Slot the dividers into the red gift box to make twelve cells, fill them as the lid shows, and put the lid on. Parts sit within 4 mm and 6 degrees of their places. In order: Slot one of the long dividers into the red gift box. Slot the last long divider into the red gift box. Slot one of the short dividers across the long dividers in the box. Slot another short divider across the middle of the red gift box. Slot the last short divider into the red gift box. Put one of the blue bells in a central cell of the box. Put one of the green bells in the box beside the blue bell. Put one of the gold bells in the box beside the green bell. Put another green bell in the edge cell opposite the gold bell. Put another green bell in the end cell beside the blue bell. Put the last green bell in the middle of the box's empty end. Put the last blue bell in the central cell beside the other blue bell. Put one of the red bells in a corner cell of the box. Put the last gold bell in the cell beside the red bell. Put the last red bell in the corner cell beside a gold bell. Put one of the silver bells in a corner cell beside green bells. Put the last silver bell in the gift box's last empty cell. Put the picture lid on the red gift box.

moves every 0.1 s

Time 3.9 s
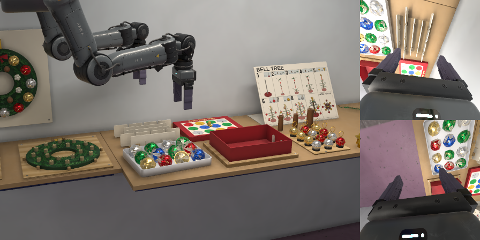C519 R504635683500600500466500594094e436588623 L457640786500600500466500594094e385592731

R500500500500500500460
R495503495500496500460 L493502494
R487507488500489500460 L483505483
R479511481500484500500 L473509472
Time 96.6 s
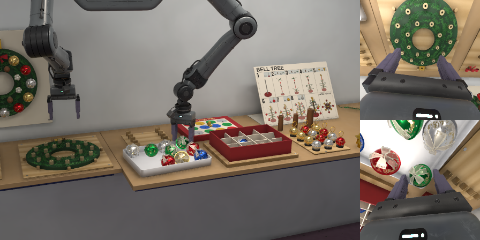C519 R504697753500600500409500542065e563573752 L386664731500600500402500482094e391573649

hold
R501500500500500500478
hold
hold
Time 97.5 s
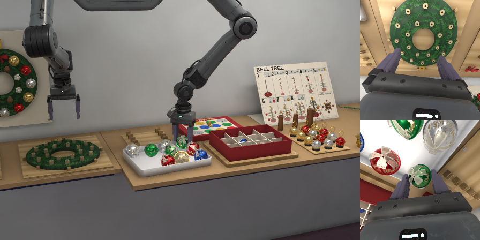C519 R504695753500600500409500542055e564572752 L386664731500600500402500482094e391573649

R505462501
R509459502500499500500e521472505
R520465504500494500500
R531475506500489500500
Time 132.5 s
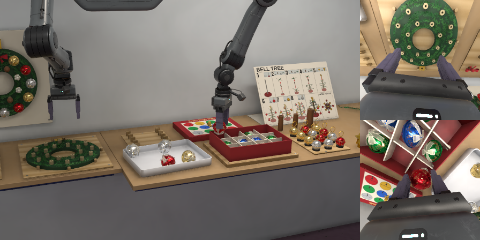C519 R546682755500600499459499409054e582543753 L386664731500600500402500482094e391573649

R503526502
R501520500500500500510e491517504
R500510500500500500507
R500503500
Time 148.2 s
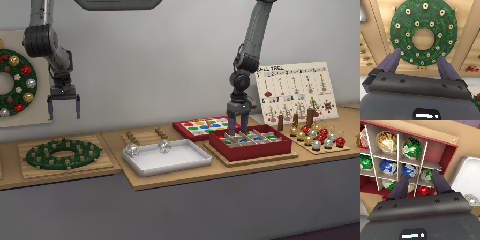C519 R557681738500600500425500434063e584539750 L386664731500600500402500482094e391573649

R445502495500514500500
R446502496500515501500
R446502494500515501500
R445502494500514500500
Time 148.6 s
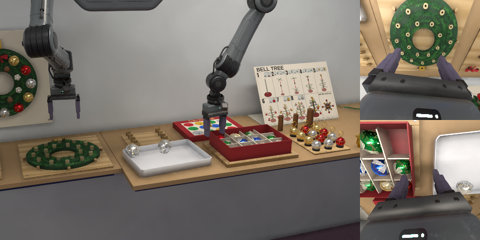C519 R533682735500600500412500452063e580549751 L386664731500600500402500482094e390573649

R445502495500514500500
R445502495500515500500
R445502494500515500500e479531501
R445502495500514500500
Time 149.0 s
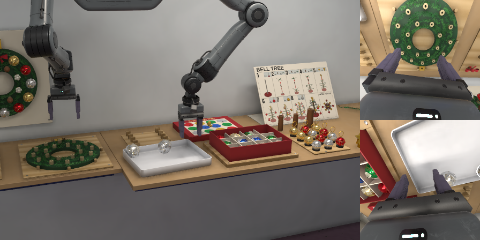C519 R509683733500600500404500473063e572562751 L386664731500600500402500482094e391573649

R445502496500514500500
R446502494500514500500
R446501494500514500500e471532491
R446501495500515500500e469531489
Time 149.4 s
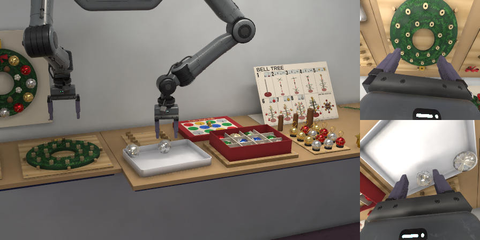C519 R485684730500600500400500495063e560577747 L386664731500600500402500482094e391573649

R445502495500515501500e466529485
R445502494500514500500e463527484
R446501495500514500500e461525485
R451501496500513500500e464521486
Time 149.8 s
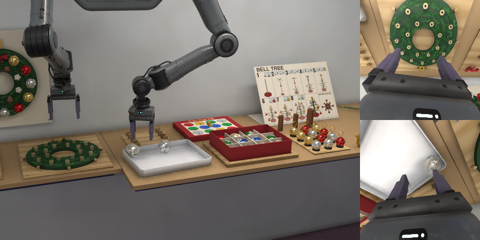C519 R461684728500600500401500517063e544589740 L386664731500600500402500482094e391573649

R460501496500511500500e469516489
R477501498500506500500e481508495
hold
hold
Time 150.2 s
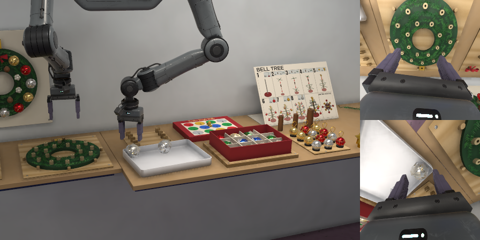C519 R453685727500600500403500525063e535594737 L386664732500600500402500482094e391573649

R501500500
R499502499
R500512500
R501523500
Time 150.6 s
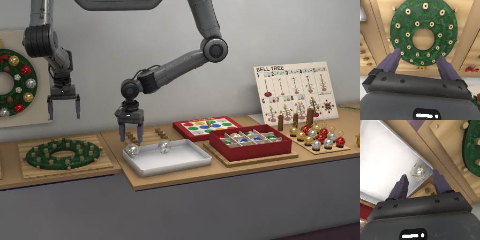C519 R453689727500600500403500525063e534594737 L386664731500600500402500482094e391573649

R500527499
R499524499
R500515500
hold
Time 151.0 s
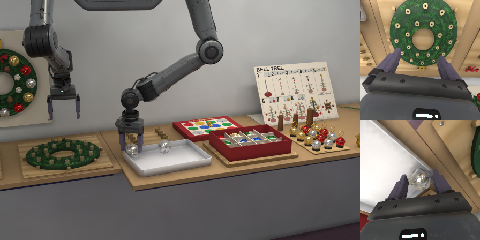C519 R452697727500600500403500525063e530595736 L386664731500600500402500482094e391573649

hold
R500500500500500500480
R500500500
hold
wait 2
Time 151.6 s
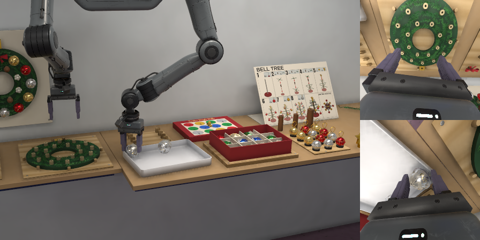C519 R453697727500600500403500525054e530595736 L386664731500600500402500482094e391573649

hold
hold
hold
R500484500500500500490
R501468500
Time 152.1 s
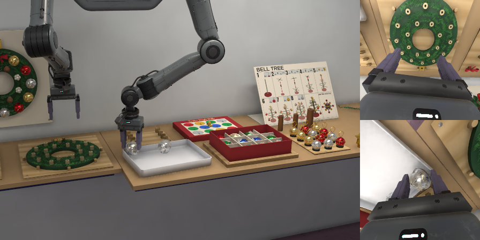C519 R452692727500600500403500524053e531595736 L386664731500600500402500482094e391573649

R506459502
R513457505e527489506
R526466509500501500500
R539479512500502500500
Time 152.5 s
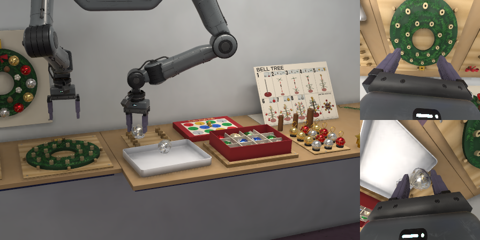C519 R461676730500600500403500525053e543590737 L386664732500600500402500482094e391573649

R548490514500502500500
R551497515500502500500e540472498
R552500517500502500500
R553501517500502500500
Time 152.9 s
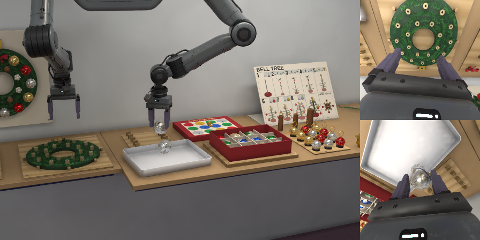C519 R483675737500600500404500528053e561578736 L386664732500600500402500482094e391573649

R553501516500502500500
R552500516500502500500e528467509
R552500517500502500500e525466513
R553500517500502499500
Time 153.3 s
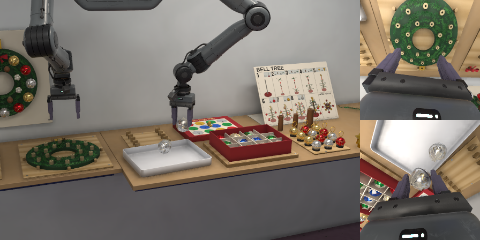C519 R507675744500600500405500531053e574563739 L386664732500600500402500482094e391573649

R553500516500502499500
R552500516500502500500
R552500516500502500500
R553500517500502500500
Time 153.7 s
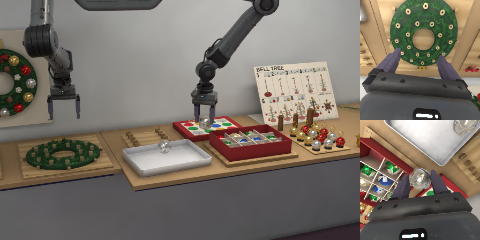C519 R530675752500600500406500534053e581548743 L386664732500600500402500482094e391573649

R552500517500502500500
R552500517
R553500516500502500500
R553500516500502500500
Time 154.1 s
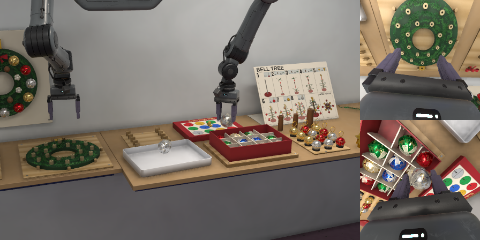C519 R553675759500600500407500537053e585538746 L386664731500600500402500482094e391573649

R553500516500502500500
R552500517500502500500
R552500516500502500500
R551501516
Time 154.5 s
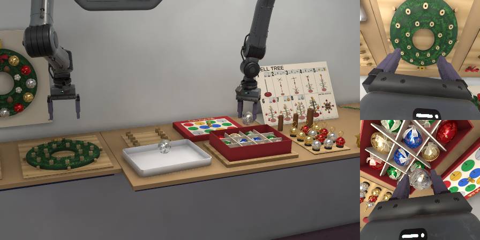C519 R576675767500600500408500539053e586532748 L386664731500600500402500482094e391573649

R547506515501502499500
R540512513
R526523508500501500500
R514531505
